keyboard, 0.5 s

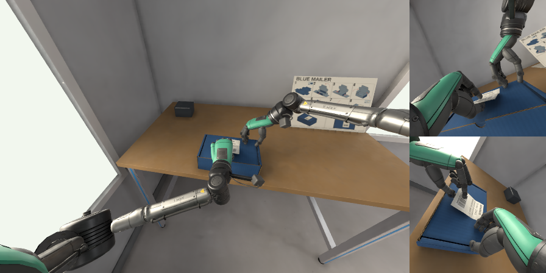R 197 386 459, 0 100 -1, -89 0 46, 30, tips 15 24 124, 21 69 126, 4 69 125, -13 70 121, -28 72 109. L 92 377 413, 24 64 73, 3 75 -66, 2, tips 15 -30 124, 17 -52 125, 6 -44 74, -10 -40 66, -22 -39 60. Base. Camera 480, -1 61 80, 100 2 0

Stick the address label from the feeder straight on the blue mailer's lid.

R> f1 L> x2 thumb 1 -10 -2 index 2 11 -4 middle 0 0 -5 ring 0 0 -5 little 1 0 -4
